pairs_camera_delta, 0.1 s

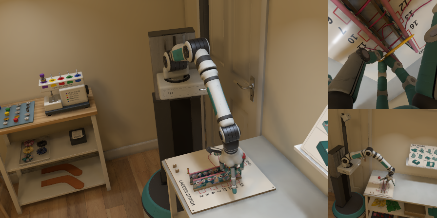R 308 278 1565, 18 72 67, 95 -29 7, 7, tips 0 -11 147, 111 -36 131, 7 10 147, -7 10 147, -113 -36 129. Base. Camera 1095, -9 -87 -48

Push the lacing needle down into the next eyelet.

grip=-3 thumb thumb_x=+0 thumb_y=+1 thumb_z=+0 index index_x=+2 index_y=-1 index_z=-2 middle middle_x=-1 middle_y=-1 middle_z=+0 ring ring_x=+1 ring_y=-1 ring_z=+0 little little_x=+1 little_y=+0 little_z=+0
